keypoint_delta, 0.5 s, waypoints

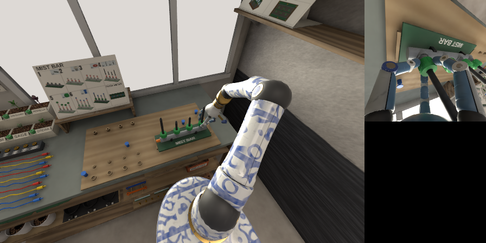R 125 664 570, -43 90 -6, -89 -44 -13, 32, tips 0 -20 144, 23 13 146, -23 11 145. Base. Camera 1514, 0 75 66, 100 0 0

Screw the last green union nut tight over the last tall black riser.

R478500442512492565563504631t500507497i484492493m515494494 B500500500
